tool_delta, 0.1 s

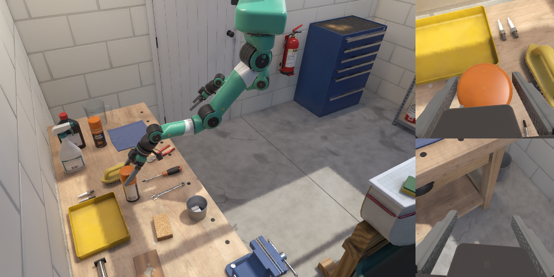R -89 939 1533, -65 75 12, 17 0 98, 80. L -353 893 875, -58 78 -22, -35 0 94, 80. Base. Camera 1038, 0 62 79, 100 0 0

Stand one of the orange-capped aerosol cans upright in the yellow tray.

R500500500 L472501524500484500500 B500500500
